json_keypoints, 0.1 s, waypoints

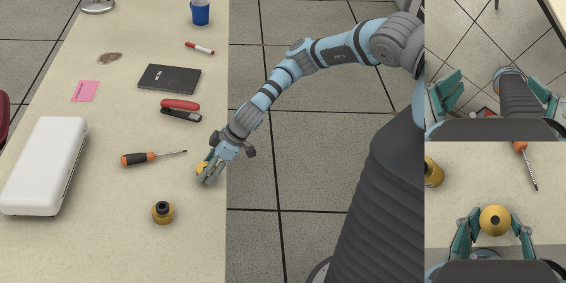R 312 -521 32, 32 -34 -88, -73 -68 0, 59. L 553 211 239, 0 0 -100, 0 -100 0, 120. Camera 894 120 951, -50 -53 -68, -73 68 0
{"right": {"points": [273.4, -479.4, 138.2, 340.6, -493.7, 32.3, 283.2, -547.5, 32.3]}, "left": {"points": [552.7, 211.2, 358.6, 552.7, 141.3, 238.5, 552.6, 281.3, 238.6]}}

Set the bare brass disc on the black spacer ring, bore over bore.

{"right": {"points": [325.5, -470.7, 187.7, 387.8, -489.6, 82.0, 342.0, -533.3, 81.8]}, "left": {"points": [551.9, 211.9, 358.8, 551.9, 141.9, 238.8, 551.9, 281.9, 238.8]}}
